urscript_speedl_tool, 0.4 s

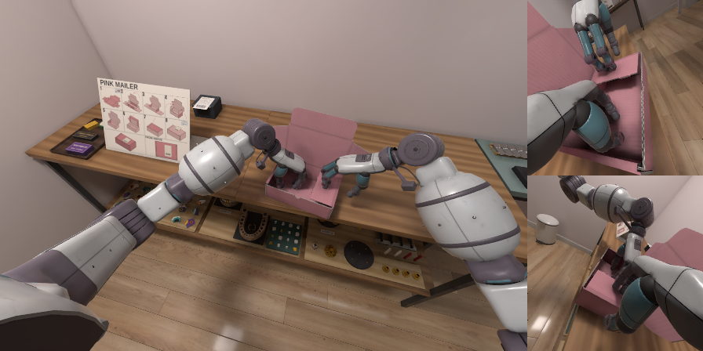R 253 545 424, -9 99 5, -89 -10 45, 60, tips 22 18 153, 30 99 155, 6 97 154. L 96 612 496, -2 100 -1, -100 -2 -7, 28, tips 22 -34 153, 30 -81 155, 6 -83 155. Base. Head 14 49. Camera 636, 0 75 66, 100 0 0

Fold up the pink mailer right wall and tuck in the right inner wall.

speedl(in_tool([-0.001, -0.002, 0.022, 0.02, 0.01, 0.00]), a=5) # right
rq_move(125) # right
set_thumb([0.000, 0.000, 0.000]) # right
set_index([-0.003, -0.004, -0.003]) # right
set_middle([0.000, 0.004, 0.002]) # right
speedl(in_tool([0.000, 0.000, 0.000, 0.00, 0.00, 0.00]), a=5) # left
rq_move(175) # left
set_thumb([0.000, 0.000, 0.000]) # left
set_index([0.000, -0.003, 0.001]) # left
set_middle([0.002, 0.004, -0.002]) # left
set_base([0.000, 0.000, 0.000])
set_head([0.00, 0.00])
